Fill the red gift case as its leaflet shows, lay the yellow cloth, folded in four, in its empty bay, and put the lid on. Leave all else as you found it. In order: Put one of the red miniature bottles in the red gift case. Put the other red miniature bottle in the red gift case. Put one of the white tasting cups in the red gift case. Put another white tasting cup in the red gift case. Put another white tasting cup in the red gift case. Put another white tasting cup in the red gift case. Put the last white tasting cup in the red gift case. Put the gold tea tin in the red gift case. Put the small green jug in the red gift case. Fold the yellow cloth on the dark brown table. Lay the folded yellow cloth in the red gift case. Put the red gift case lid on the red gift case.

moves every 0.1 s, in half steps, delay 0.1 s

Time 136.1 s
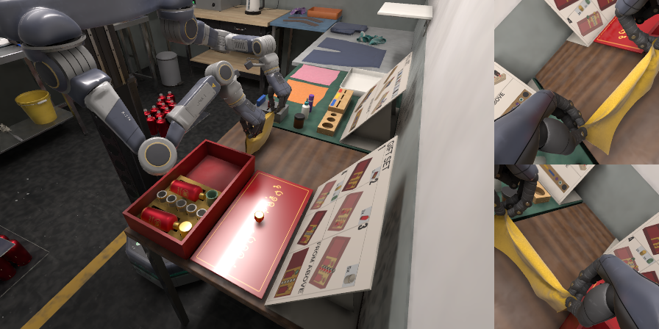C542 R506632434490599505598510482000t518535623i522548624m506543623r490543556l478542551e441609377 L530633478490599505432490573000t520457623i523442624m507454625r490457556l478459551e473590558

R543542472504500508500 L545544474506500508500
R543542472504500508500 L543542474504500508500
R543540474506500508500 L543540474504500508500i499505498
R543538474506500508500 L543538474504500508500
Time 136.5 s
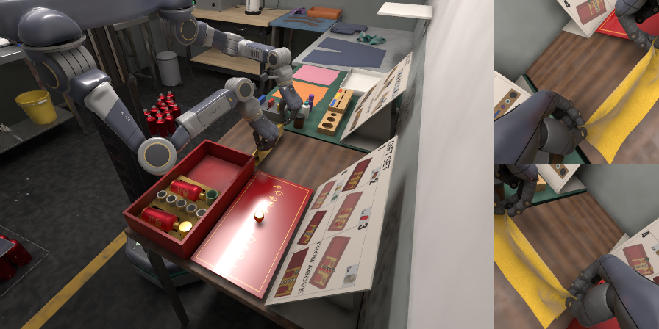C542 R516642428483598509597518482000t518535623i522548624m506543623r490543556l478542551e442608377 L540642473483598509433482572000t520457623i523442624m507454625r490457556l478459551e485592550

R543534474504500508500e518480505 L543534474504500508500
R543530474504500506500 L543530474504500506500
R543526474504500506500 L543526476504500506500
R539522476504500506500 L541522476504500506500e540490450
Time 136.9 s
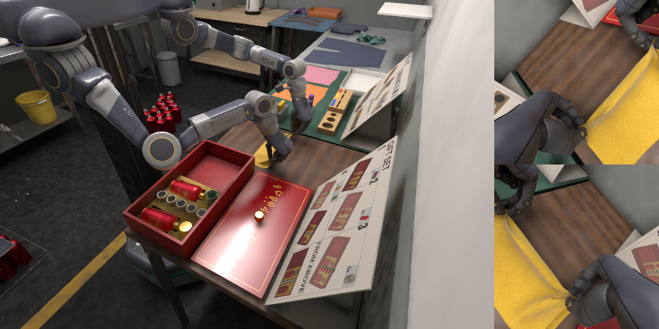C542 R527651422476596513595526483000t518535623i522548624m506543623r490543556l478542551e447604380 L551651466476596513435474571000t520457623i523442624m507454625r490457556l478459551e497592536

R533516479502500504500 L535516478504500504500t498484492
R519508487t499511496i500498498m499500498r500499502l500499501 L519506487t497491496i500502499m499502497r500501502l500501501
Rt498500500i502510501m500513501r500499504l501498505 L504500496t495506500i500495501m500488500r500502506l501502505
Rt497491502i501514501m501523503r500497507 Lt495517502i501491502m500479501l501503506
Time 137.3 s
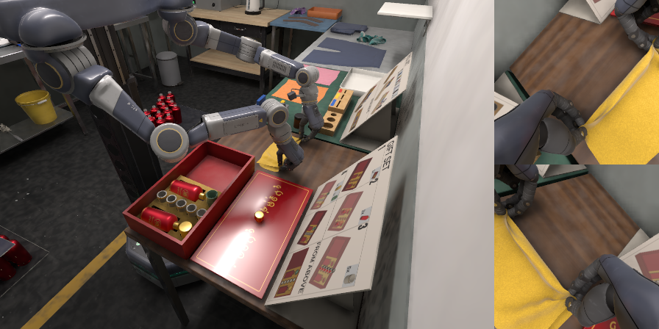C542 R534654419473595515594529484000t518536622i522550624m506544623r490542557l478541552e450601382 L558654463473595515436470571000t520456622i523441624m506454624r490458557l478459551e502591530

Rt497488502i501518501m500522502r500498507 Lt494520503i501492502m500478502r500501507l501501506
R496500498i500512501r500499505l500500502 Lt497515502l500500504
Rt500497500i500505500m500505500r500500502l500500502 Lt499505500m500496500r500501503
Rr500500502
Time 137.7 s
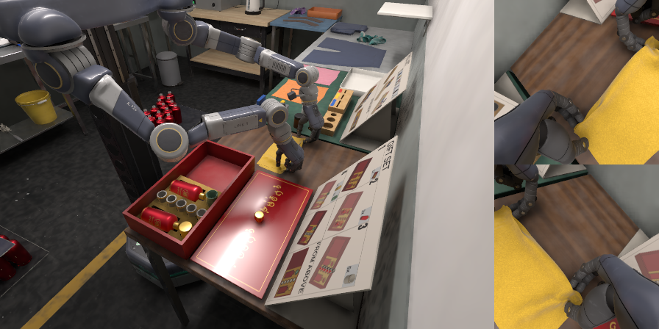C542 R533654419473595514594529484026t515526624i523567626m506567625r490540564l479540556e450601382 L558654463473595515436471571027t515474624i524432626m506432625r490459565l479461558e501591531

Rl500500502 Lt500499500r500500501l500500501
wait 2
Rl501500501
R498496498 L498496498
R508478494 L506480494
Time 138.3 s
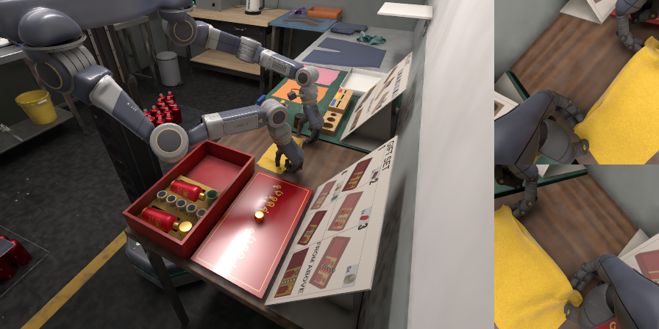C542 R533654419473595514594529484027t515526624i523568625m507568625r490540566l479539559e450601382 L558654463473595515436471571027t515474624i524432626m506432625r490460566l478461560e501591531

R516456489 L512460489498504500500t500503500i500497500m500497500
R509432488 L503460486496516498500t500512500i500489500m500489500
R493416486502498500500 L489470486494526498500t500514500i500487499m500487500
R465422475500494496500e486490457 L480478489492532496500t500510500
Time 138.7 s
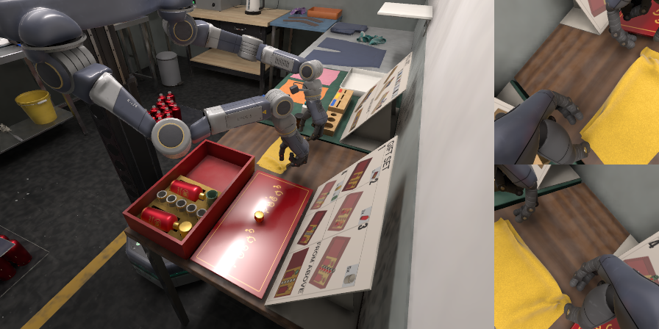C542 R535640416473595515594529484027t515526624i523568625m507568625r490540566l479539559e452596380 L559647460476596515443473578046t515484625i524423626m507422625r490460566l478461560e503588529

R436440461498488494500 L476484491492534496500
R418462452498484492500 L474488489492534496500
R410478448500482492500 L476490489492534496500
R408488446500482492500 L476490491492532496500e500500502
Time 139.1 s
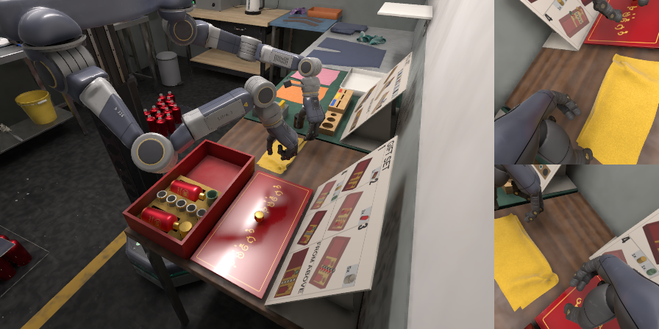C542 R522631408478597511597523492027t515526624i523568625m507568625r490540566l479539559e444600370 L555645458482597514462479590055t515488624i524419625m507418625r490460566l478461560e502589530

R408490446498482492500 L476488491492532496500
R408490448498482492500e414534462 L476488491492534496500
R408488446498484492500e411530468 L476488491492534496500
R408490446498482492500e409532478 L476488491492532496500
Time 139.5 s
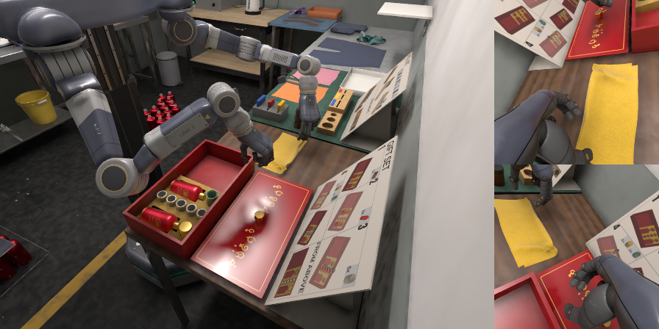C542 R503629396484598507599516505027t515526624i523568625m507568625r490540566l479539559e426609360 L550643456488599512486486598055t515488624i524419625m507418625r490460566l478461560e501590531

R408490446498482492500 L476490491492532496500
R408490446498482492500 L476490491492534496500
R408488446498482492500 L476490491492534496500
R410488446500482492500 L476490491492534496500
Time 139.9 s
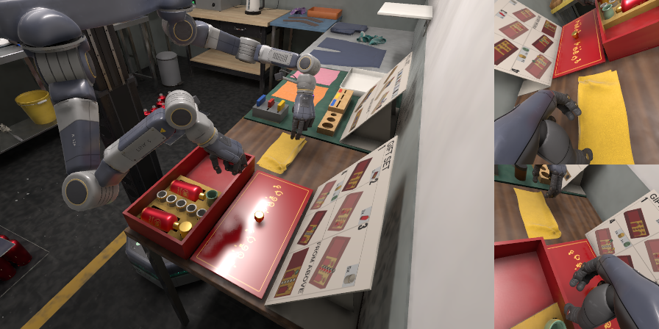C542 R481626382491600503598508519027t515526624i523568625m507568625r490540566l479539559e400618358 L545640454495600508515493599055t515488624i524419625m507418625r490460566l478461560e501592530

R410490446500482492500e415520520 L476490491492534496500
R410490446498484492500 L476490493492532496500
R412490448498484492500 L478488493492532496500
R424492457498484494500 L482490493494528496500e508494492
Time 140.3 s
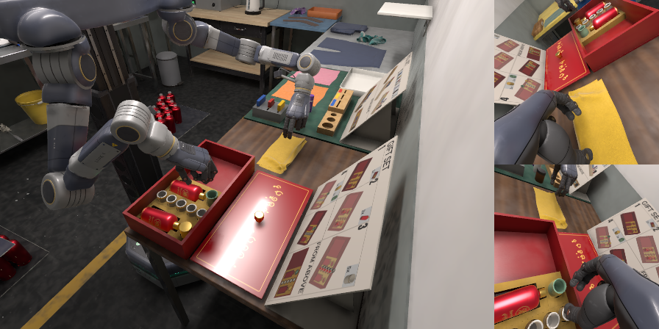C542 R464624371497600501596503529027t515526624i523568625m507568625r490540566l479539559e386622362 L540638452498600503536498593055t515488624i524419625m507418625r490460566l478461560e501592529

R442494466500488494500 L486494495496520498500e508492494
R469496481500494498500 L492496498498510500500
R490498494500498500500 L496498500
hold
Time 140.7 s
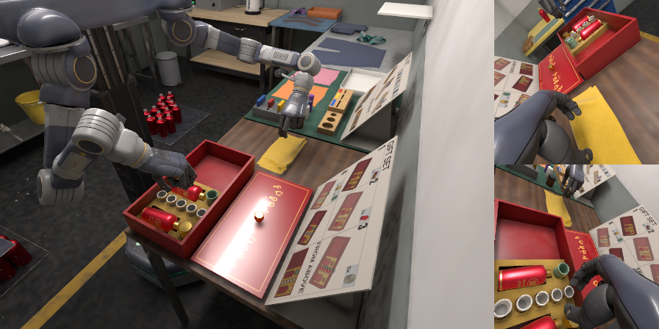C542 R454623365500600500593500536027t515526624i523568625m507568625r490540566l479539559e377624367 L538637451500600500548500588055t515488624i524419625m507418625r490460566l478461560e502591528

R498500500 L498500502500500500500
L496502500
L492518492
L489540484500502500500
L487554483
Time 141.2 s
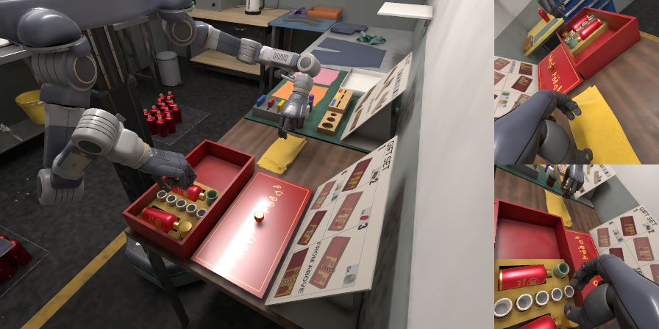C542 R454623365500600500593500536027t515526624i523568625m507568625r490540566l479539559e377624367 L537640450500600500548500588055t515488624i524419625m507418625r490460566l478461560e502594527

L487556483500502498500
L489546488
L494534494e500508490
L498528498
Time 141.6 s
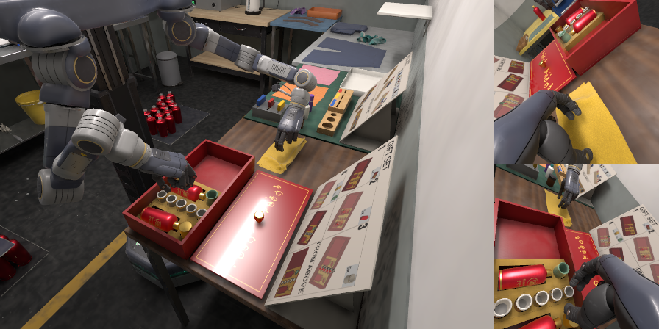C542 R454623365500600500593500536027t515526624i523568625m507568625r490540566l479539559e377624367 L535652447500600500549500587055t515488624i524419625m507418625r490460566l478461560e501598524

L498524502
L498516502
hold
hold
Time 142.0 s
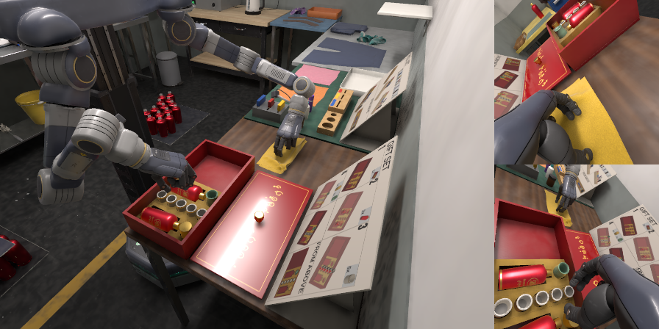C542 R454623365500600500593500536027t515526624i523568625m507568625r490540566l479539559e377624367 L535656446500600500549500587055t515488624i524419625m507418625r490460566l478461560e500599524

hold
L498502500
L498504500
L498504502
L500506502i499499501
hold
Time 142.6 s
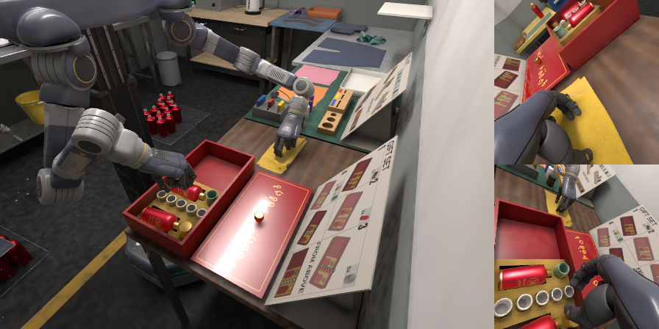C542 R454623365500600500593500536027t515526624i523568625m507568625r490540566l479539559e377624367 L535656446501600500549500587055t515488624i524419625m507418625r490460566l478461560e500599523

L498508502
hold
Lt500496500i500503500m500503501
L500508500t500495500i500505500m500505500
Lm500505500
L500508502502500500500t500495500i500505500m500505500
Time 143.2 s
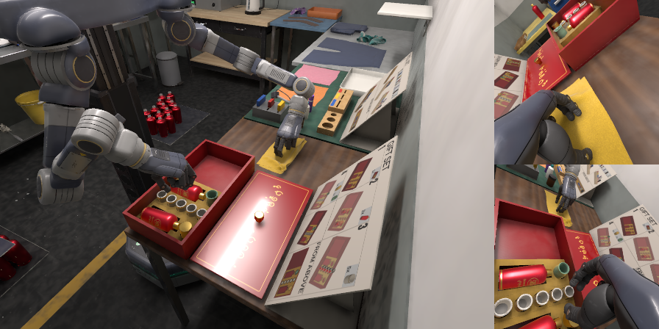C542 R454623365500600500593500536027t515526624i523568625m507568625r490540566l479539559e377624367 L535656446500600499549500587052t515487624i524420626m507420625r490460566l478461560e500600523

Li500505500m500505500
Lt501495500i500505500m500505500
Li500505500m500505500
Lt500495500i500506500m500505500
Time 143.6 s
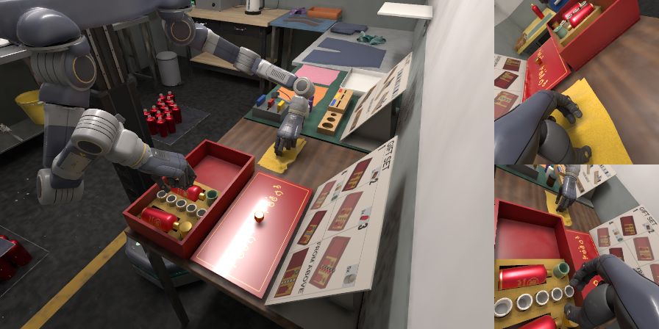C542 R454623365500600500593500536027t515526624i523568625m507568625r490540566l479539559e377624367 L535656446500600500549500587043t515483625i524424626m507427625r490460566l478461560e500599523

Lt500495500i500506500m500505500
Lt500495500i500506500m500505500
L498508504t500495500i500506500m500505500
Lt500494500i500506500m500505500
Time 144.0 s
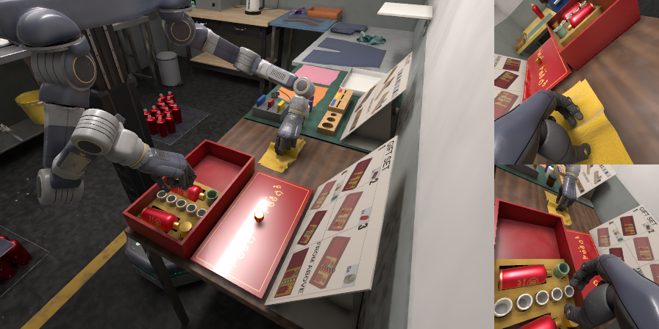C542 R454623365500600500593500536027t515526624i523568625m507568625r490540566l479539559e377624367 L535656446500600500549500587033t515480625i524430626m507433625r490460566l478461560e500599523

Lt501494500i500506500m500505500
Lt501494500i500506500m500505500
Lt501493500i500506500m500505500
Lt500494500i500507500m500505500
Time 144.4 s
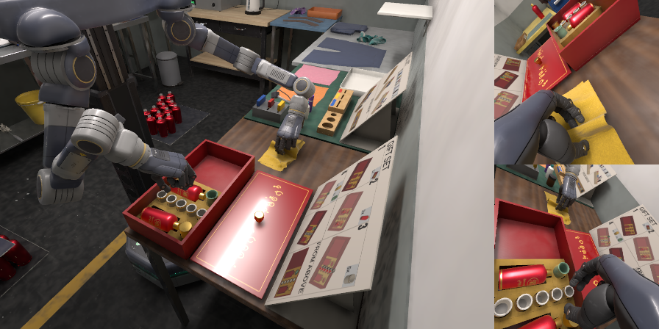C542 R454623365500600500593500536027t515526624i523568625m507568625r490540566l479539559e377624367 L535656446500600500549500587023t515475625i524435626m507438625r490460566l478461560e500599523

Lt500494500i500507500m500505500
L500508504t500493500i499507500m500505500
Lt500493500i499507500m500506500
Lt500493499i500507499m500506499
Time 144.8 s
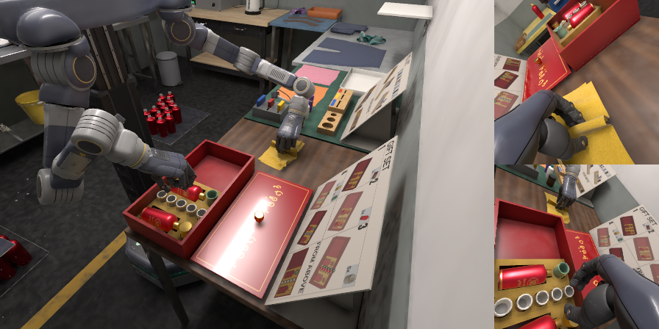C542 R454623365500600500593500536027t515526624i523568625m507568625r490540566l479539559e377624367 L535656446500600500549500587007t515467625i524444626m507446626r490460566l478461560e500599523

Lt500493499i500508498m500506499
Lt500492499i500507498m500506499
Lt501490497i498504499m499504498r500500499l501500499
Lt502480493i497509497m498509495r500500497l501500497
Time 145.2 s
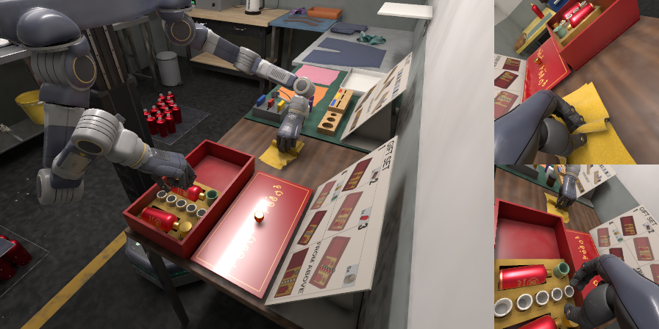C542 R454623365500600500593500536027t515526624i523568625m507568625r490540566l479539559e377624367 L535656446500600500549500587000t515464626i525449626m507449626r490460566l478461560e500599523

Lt503472489i495513495m498513493
Lr500500497l501500497
Lr500500497l501500497
Li498513495r500500497
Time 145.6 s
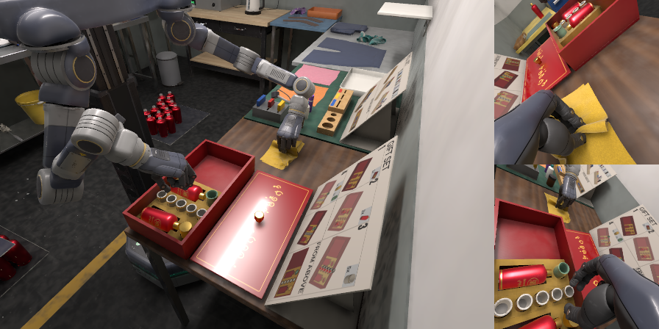C542 R454623365500600500593500536027t515526624i523568625m507568625r490540566l479539559e377624367 L535656446500600500549500587000t513464625i522449626m503450626r490460563l479461556e500599523

Lr500500497l500500498
L500500500r500500497l500500498
L498488502l500499498
L498472502r500499498
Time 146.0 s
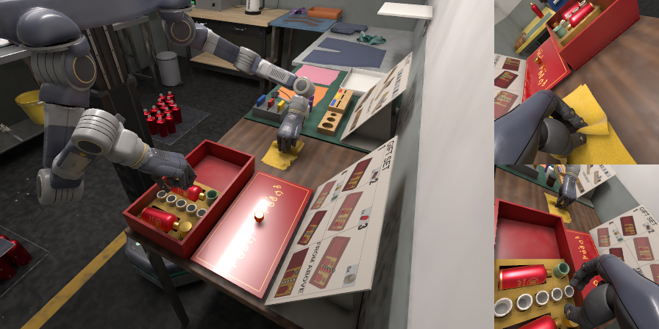C542 R454623365500600500593500536027t515526624i523568625m507568625r490540566l479539559e377624367 L535656446500600500549500587000t514464625i525450626m503450626r490460559l479461554e500599523

L498454502l500499499
L498444502r500499498l500499499
L498442500
L500442500r499499499l500499499e514470505
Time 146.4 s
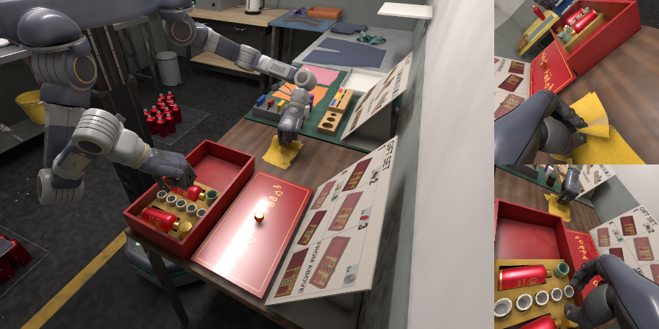C542 R454623365500600500593500536027t515526624i523568625m507568625r490540566l479539559e377624367 L535646447500600500549500587000t514464625i525450625m503450626r490459557l479459552e502596525

L500442500
L498442500r500498499
L498444500
L498448500r500499499
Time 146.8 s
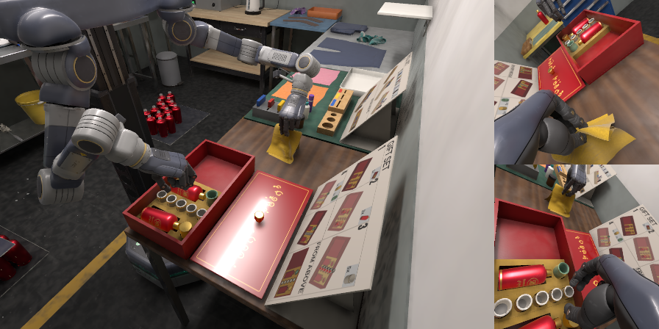C542 R454623365500600500593500536027t515526624i523568625m507568625r490540566l479539559e377624367 L536635446500600500549500587000t514464625i525450625m503450626r490458556l478458551e504591526

L498464500
hold
hold
hold
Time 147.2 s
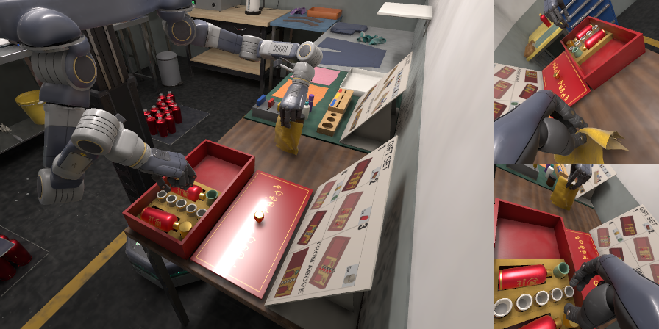C542 R454623365500600500593500536027t515526624i523568625m507568625r490540566l479539559e377624367 L536627446500600500549500587000t514464625i525450625m503450626r490457556l478458551e505588526

hold
hold
L500500502
hold
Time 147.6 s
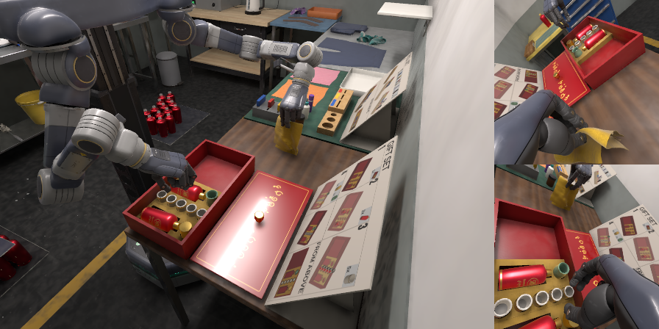C542 R454623365500600500593500536027t515526624i523568625m507568625r490540566l479539559e377624367 L536627446500600500549500587000t514464625i525450625m503450626r490457556l478458551e505588526

hold
hold
hold
hold
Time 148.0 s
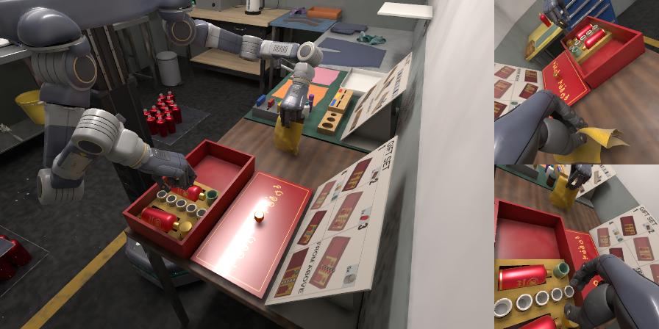C542 R454623365500600500593500536027t515526624i523568625m507568625r490540566l479539559e377624367 L536627446500600500549500587000t514464625i525450625m503450626r490457556l478458551e505588526

L472494501e493500514
L444492502e485506527
L430490505e479512529
L428490505e479514527
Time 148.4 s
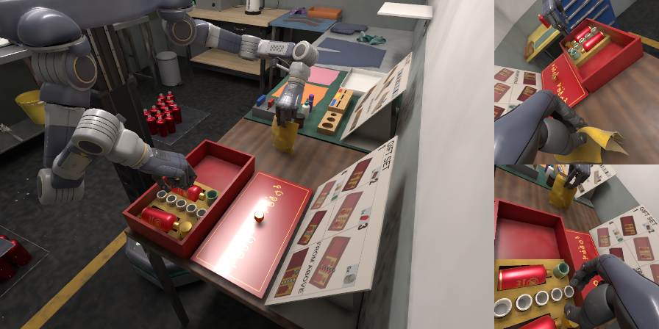C542 R454623365500600500593500536027t515526624i523568625m507568625r490540566l479539559e377624367 L528627447500600500549500587000t514464625i525450625m503450626r490457556l478458551e502589531

L426490503e479512525
L426490501500498502500e479512525
L428490503
L428490503
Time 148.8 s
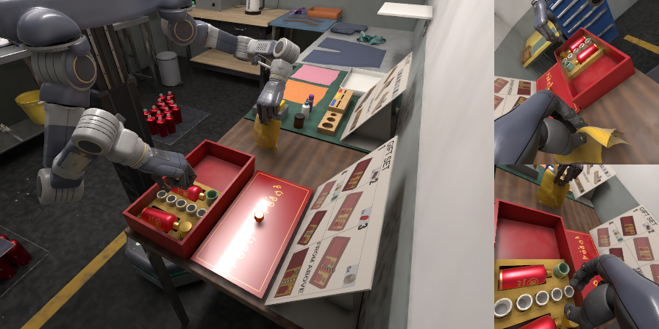C542 R454623365500600500593500536027t515526624i523568625m507568625r490540566l479539559e377624367 L514625447500600500549500587000t514464625i525450625m503450626r490457556l478458551e498591535

L428490497
L429494489500500500500
L435502475e506502492
L440508463502500500500e517500475
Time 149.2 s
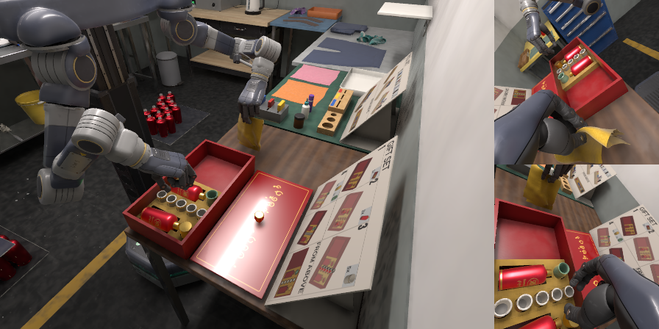C542 R454623365500600500593500536027t515526624i523568625m507568625r490540566l479539559e377624367 L497623445500600500548500588000t514464625i525450625m503450626r490457556l478458551e495594537

L450512452504500498500e526502459
L458516444504500498500e530502447
L461520442504500498500e530502443
L464526444504500498500e525504441
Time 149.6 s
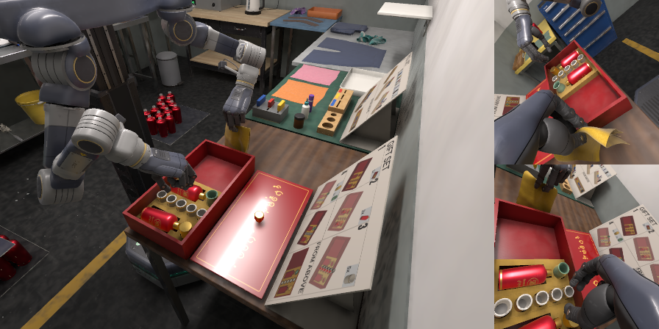C542 R454623365500600500593500536027t515526624i523568625m507568625r490540566l479539559e377624367 L487626434501600504548496587000t514464625i525450625m503450626r490457556l478458551e502594526

L466534447504500498500e520508443
L470542453504498496500
L474550459504500496500
L476552461504500496500
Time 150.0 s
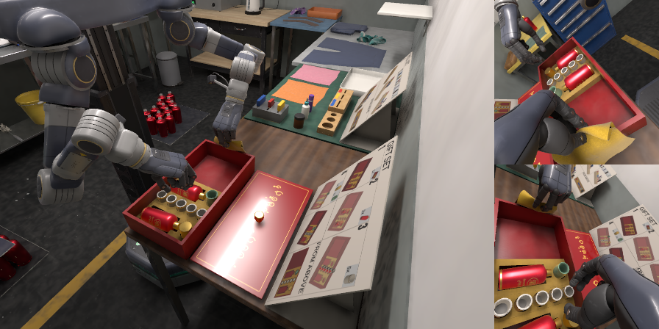C542 R454623365500600500593500536027t515526624i523568625m507568625r490540566l479539559e377624367 L480635423504600507548492587000t514464625i525450625m503450626r490457556l478458551e505596514

L476550461504500496500
L476546461504500498500
L474538459504500498500
L474530459504500498500
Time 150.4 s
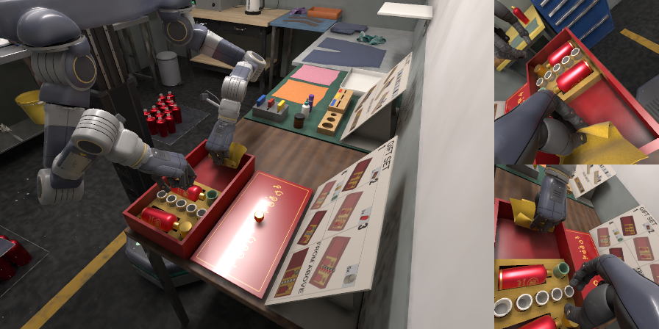C542 R454623365500600500593500536027t515526624i523568625m507568625r490540566l479539559e377624367 L476645415505599511548488587000t514464625i525450625m503450626r490457556l478458551e505599506

L476524459502500496500e502500446
L478518465502500498500t503473489
L485508481t502481492i497506497m503506495r500501502l500501501
Lt501496497i499494500m503495498r500502506l501502506
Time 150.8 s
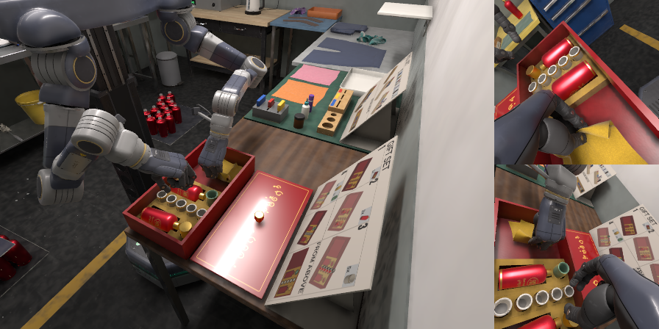C542 R454623365500600500593500536027t515526624i523568625m507568625r490540566l479539559e377624367 L471651406507599514548484586000t514464625i525451625m503450626r490457556l478458551e505600494

Lt501506499i500485501m502486500r500503506l501502505
L500498502t500509500i500484501m501485501r500501507l500501503
Lt500510501i499488499l500500502
Lt500504500i499496499m500496500r500499503
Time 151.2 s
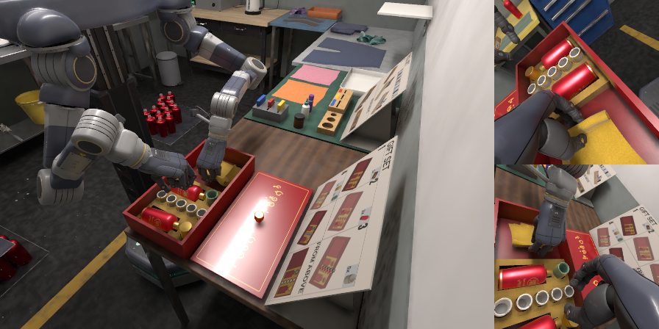C542 R454623365500600500593500536027t515526624i523568625m507568625r490540566l479539559e377624367 L470651405507599514548485587019t515470624i524436627m506436625r490460564l478461556e505600493

Li500500499r500500502l500500502
Lm500501500l500500502
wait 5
L500498504
hold
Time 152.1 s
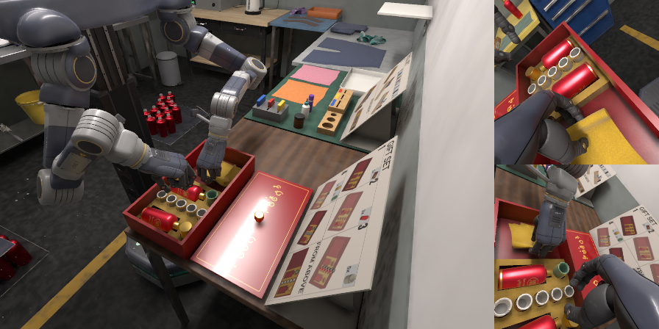C542 R454623365500600500593500536027t515526624i523568625m507568625r490540566l479539559e377624367 L470651405507599514548485587022t515472624i524435625m507435625r490460566l478461559e505600493

hold
hold
R524506501t500491500i500510500m500509500 L498478498
R552516500t500490500 L498454496
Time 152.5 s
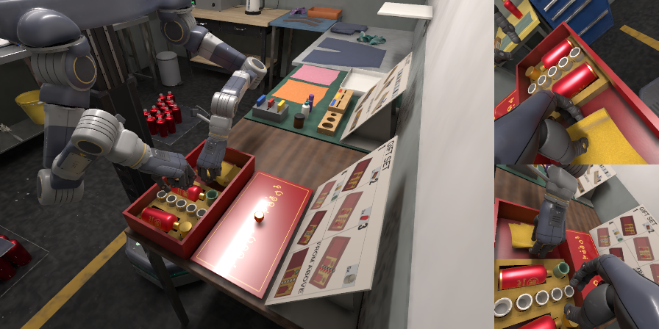C542 R454623365500600500593500536028t515526624i523568625m507569625r490540566l479539559e377624367 L471650405507599514548484587022t515472624i524435625m507435625r490460566l478461559e505600493

R574522499 L498432500
R588526498 L502418506e520460491
R594528498 L513416519e520460509
R594528498 L526422537498498502500e515472533
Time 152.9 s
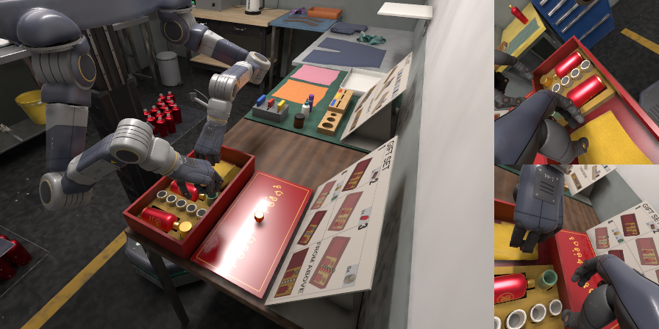C542 R472629364499600500593500536046t515516624i523577625m507577625r490540566l479539559e385622362 L471635405507599513548485587022t515472624i524435625m507435625r490460566l478461559e508594491

R594528498 L542446556494496502500e507488568
R596528498 L557472572492496502500e496504594
R596528498 L563488579494496504500e482514603
R592526498 L563492579494496504500e472516597
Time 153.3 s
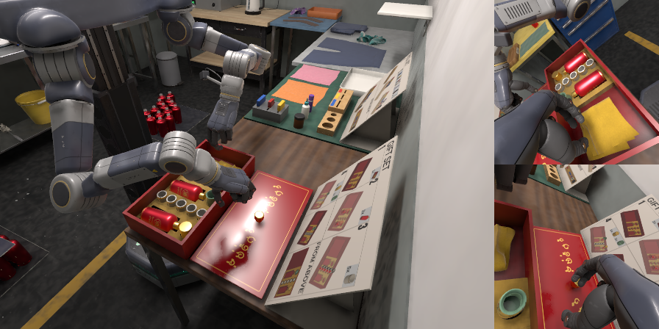C542 R493635363499600500593500536046t515516624i523578625m507577625r490540566l479539559e398617356 L481625418505599509546489588022t515472624i524435625m507435625r490460566l478461559e509591505

R574520497 L563494577494496504500e468512591
R554516498 L561494577494496504500e464512584
R528508499500502498500 L561492575492496502500e459512574
L557492574494496502500e461508564
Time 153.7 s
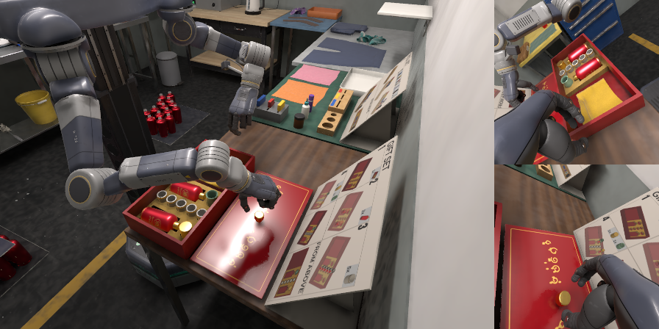C542 R508640363499600500593500536046t515516624i523578625m507577625r490540566l479539559e411612354 L496623435502600504543496590022t515472624i524435625m507435625r490460566l478461559e502594526

L547494560496496502500e470504545
L536496544496498502500e479502529
L519498523
hold
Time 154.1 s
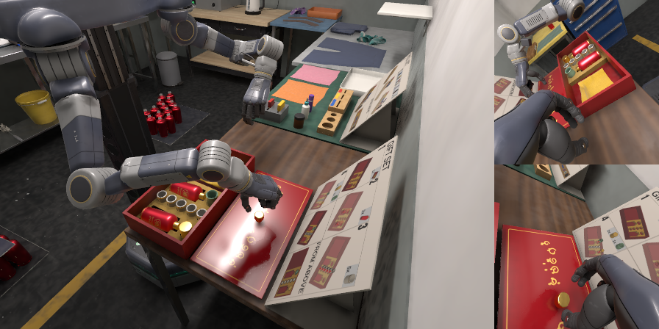C542 R508640363500600500593500536046t515516624i523578625m507577625r490540566l479539559e411612354 L505622447500600499541501591022t515472624i524435625m507435625r490460566l478461559e494596538

hold
R498498500
hold
hold
hold
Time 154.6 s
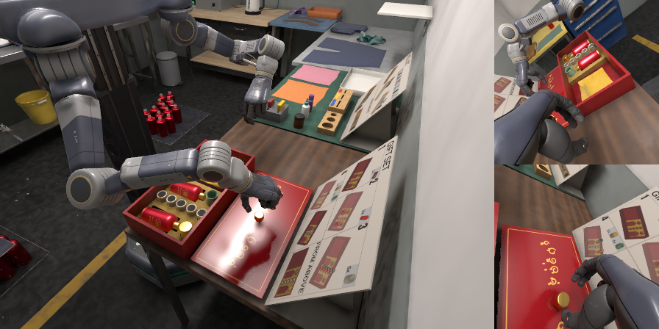C542 R508640363500600500593500536046t515516624i523578625m507577625r490540566l479539559e411612354 L505622447500600500541500591022t515472624i524435625m507435625r490460566l478461559e494596538

hold
L496498498
hold
L498500500
hold
R498510500
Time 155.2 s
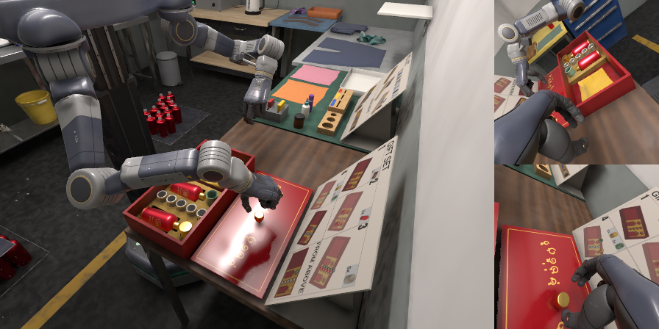C542 R508640363500600500593500536046t515516624i523578625m507577625r490540566l479539559e411612354 L505622447500600500541500591022t515472624i524435625m507435625r490460566l478461559e494596537

R500528502498500500500
R500540502
R498546502
R498542500t500503500i500499500m500499500
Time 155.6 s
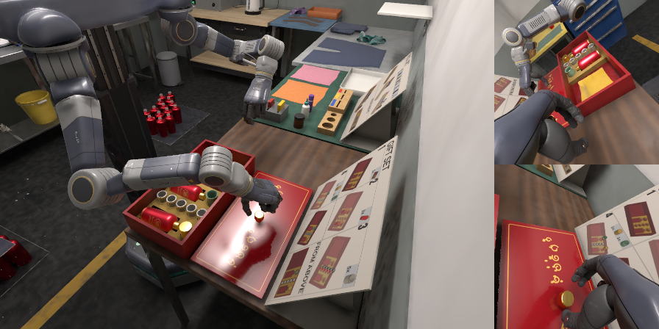C542 R509645363500600500593500536046t515516624i523578625m507577625r490540566l479539559e411613355 L505622447500600500541500591022t515472624i524435625m507435625r490460566l478461559e494596537

R498536500t500512499i500495500m499495499r500500498l500500499
R498522500t500504500i500498500m500498500r500500499l500499500
Rt501512498i500494499m500494498r500501498l500500499
R498500502t500496501i501500500m500500501r500500501l500500501
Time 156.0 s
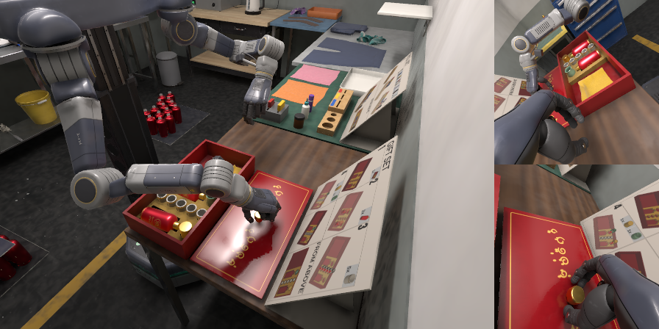C542 R509653363500600500593500536036t515523624i523574625m506574625r490540565l479539559e410616358 L505622447500600500541500591022t515472624i524435625m507435625r490460566l478461559e494596537

Rt499499501i500497500m500497501
Rt499495501i500497501m500497501
R498500500i500496500m500495500
Ri500495500m500495500
